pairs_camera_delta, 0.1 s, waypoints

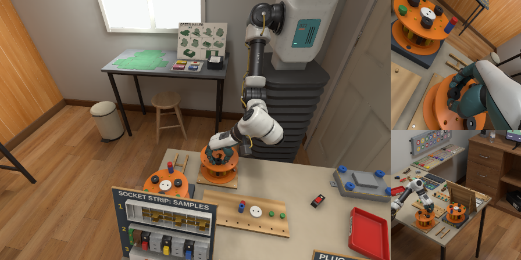R 86 114 740, 4 75 66, -96 -15 23, 20, tips 14 30 124, 24 63 125, 6 66 125, -11 43 56, -22 42 51. Base. Camera 685, -4 -76 -65

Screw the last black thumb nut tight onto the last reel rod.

position x=+0 y=+0 z=+0 rotation rx=-0.9 ry=-15.6 rz=-14.0 grip=+8 thumb thumb_x=+0 thumb_y=-4 thumb_z=+0 index index_x=+0 index_y=+5 index_z=+0 middle middle_x=+0 middle_y=+4 middle_z=+0 ring ring_x=+0 ring_y=+0 ring_z=+0 little little_x=+0 little_y=+0 little_z=+0 | base forward=+0 left=+0 turn_left=+0.0
